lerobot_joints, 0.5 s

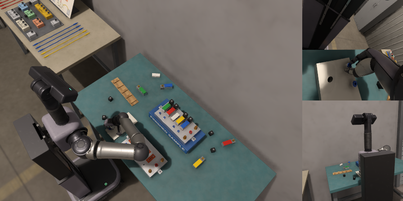R joints 96 46 60 128 -66 -47 -69, 268 -19 880, 0 0 -100, -66 76 0, 3, tips 12 27 104, 13 49 106, 6 37 60, -8 34 53. Torso joints 795. Base. Camera 65 -663 2323, 33 39 -86, 81 -59 4
{"j1.pos": 96.2, "j2.pos": 46.4, "j3.pos": 59.6, "j4.pos": 128.2, "j5.pos": -65.9, "j6.pos": -46.8, "j7.pos": -69.0, "grip.pos": 4, "thumb_x.pos": 12.5, "thumb_y.pos": 27.1, "thumb_z.pos": 104.4, "index_x.pos": 13.2, "index_y.pos": 49.1, "index_z.pos": 105.7, "middle_x.pos": 5.6, "middle_y.pos": 36.9, "middle_z.pos": 59.9, "ring_x.pos": -8.4, "ring_y.pos": 33.6, "ring_z.pos": 52.6, "t1.pos": 795.4, "forward.pos": 0.0, "left.pos": 0.0, "turn_left.pos": 0.0}

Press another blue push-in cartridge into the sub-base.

{"j1.pos": 102.5, "j2.pos": 56.1, "j3.pos": 61.1, "j4.pos": 131.9, "j5.pos": -60.2, "j6.pos": -54.5, "j7.pos": -72.6, "grip.pos": 0, "thumb_x.pos": 13.4, "thumb_y.pos": 32.2, "thumb_z.pos": 103.4, "index_x.pos": 14.2, "index_y.pos": 43.2, "index_z.pos": 103.7, "middle_x.pos": 5.6, "middle_y.pos": 37.0, "middle_z.pos": 56.4, "ring_x.pos": -8.3, "ring_y.pos": 34.1, "ring_z.pos": 49.7, "t1.pos": 795.5, "forward.pos": 0.0, "left.pos": 0.1, "turn_left.pos": 0.0}
